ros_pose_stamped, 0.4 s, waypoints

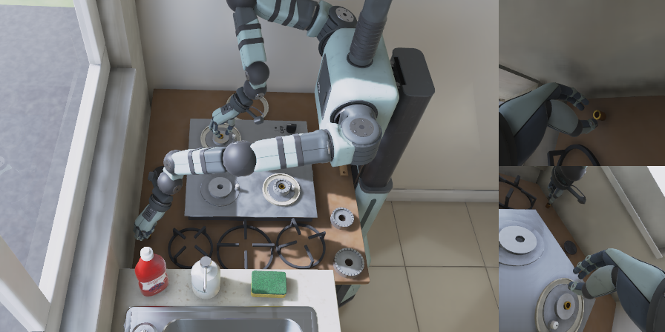R 406 -40 165, 0 1 -100, 98 18 0, 14, tips 12 26 105, 20 52 105, 5 53 106, -8 34 55. L 634 252 48, -1 0 -100, -71 -71 0, 27, tips 13 -19 104, 20 -59 105, 5 -59 105, -8 -34 55. Base. Camera 432 984 1429, -7 -58 -81, -100 3 6
right_pose: {position: {x: 0.4065, y: -0.0396, z: 0.1647}, orientation: {x: -0.641, y: -0.768, z: -0.003, w: 0.005}}
right_gripper: {position: 0.0141}
right_thumb: {thumb_x: 0.0124, thumb_y: 0.0260, thumb_z: 0.1047}
right_index: {index_x: 0.0202, index_y: 0.0523, index_z: 0.1054}
right_middle: {middle_x: 0.0048, middle_y: 0.0531, middle_z: 0.1055}
right_ring: {ring_x: -0.0082, ring_y: 0.0335, ring_z: 0.0555}
left_pose: {position: {x: 0.6336, y: 0.2521, z: 0.0485}, orientation: {x: -0.924, y: 0.382, z: 0.003, w: 0.000}}
left_gripper: {position: 0.0272}
left_thumb: {thumb_x: 0.0128, thumb_y: -0.0195, thumb_z: 0.1044}
left_index: {index_x: 0.0200, index_y: -0.0593, index_z: 0.1052}
left_middle: {middle_x: 0.0051, middle_y: -0.0593, middle_z: 0.1051}
left_ring: {ring_x: -0.0081, ring_y: -0.0338, ring_z: 0.0554}
base: {forward: 0.0000, left: 0.0000, turn_left: 0.000}

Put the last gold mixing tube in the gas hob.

right_pose: {position: {x: 0.4064, y: -0.0396, z: 0.1648}, orientation: {x: -0.641, y: -0.768, z: -0.002, w: 0.006}}
right_gripper: {position: 0.0145}
right_thumb: {thumb_x: 0.0125, thumb_y: 0.0258, thumb_z: 0.1048}
right_index: {index_x: 0.0202, index_y: 0.0524, index_z: 0.1053}
right_middle: {middle_x: 0.0048, middle_y: 0.0536, middle_z: 0.1060}
right_ring: {ring_x: -0.0082, ring_y: 0.0338, ring_z: 0.0553}
left_pose: {position: {x: 0.6332, y: 0.2508, z: 0.0209}, orientation: {x: -0.924, y: 0.382, z: 0.002, w: 0.001}}
left_gripper: {position: 0.0278}
left_thumb: {thumb_x: 0.0130, thumb_y: -0.0192, thumb_z: 0.1044}
left_index: {index_x: 0.0200, index_y: -0.0597, index_z: 0.1053}
left_middle: {middle_x: 0.0059, middle_y: -0.0600, middle_z: 0.1052}
left_ring: {ring_x: -0.0081, ring_y: -0.0338, ring_z: 0.0546}
base: {forward: 0.0001, left: 0.0000, turn_left: 0.000}
